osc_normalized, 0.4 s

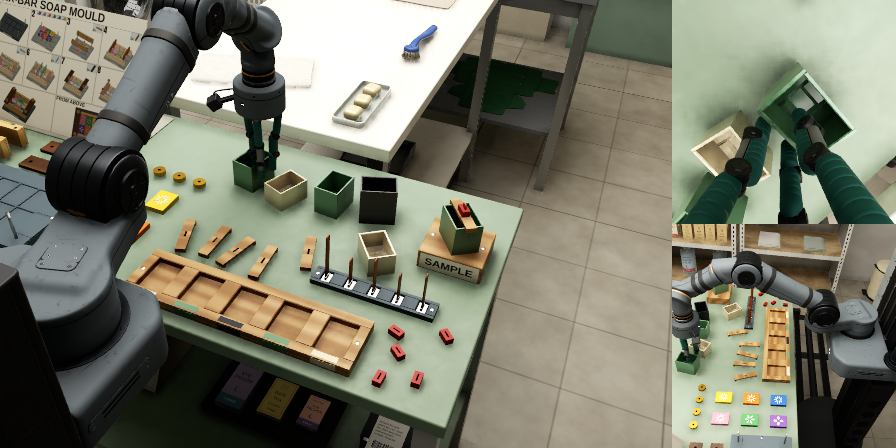R 676 75 50, 0 0 -100, 18 98 0, 25. Base. Camera -326 -527 847, 71 31 -63, 42 -91 3

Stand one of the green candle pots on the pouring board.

[0.000, 0.000, 0.000, 0.000, 0.000, 0.000, 1.00, 0.000, 0.000, 0.000]
